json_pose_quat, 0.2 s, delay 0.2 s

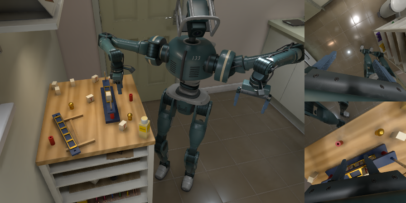R 343 -296 1110, -3 5 -100, 89 46 0, 52. L 309 382 1209, 0 0 -100, 0 -100 0, 110. Base. Camera 1229 329 1845, -72 -34 -61, -44 90 2
{"right": {"position": [0.343, -0.296, 1.110], "rotation": [0.024, -0.521, -0.853, -0.014], "gripper": 0.052}, "left": {"position": [0.309, 0.382, 1.209], "rotation": [0.000, 1.000, 0.000, 0.000], "gripper": 0.110}, "base": [0.000, 0.000, 0.000]}

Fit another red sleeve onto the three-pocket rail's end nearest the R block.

{"right": {"position": [0.286, -0.283, 1.076], "rotation": [0.157, -0.607, -0.769, -0.122], "gripper": 0.041}}
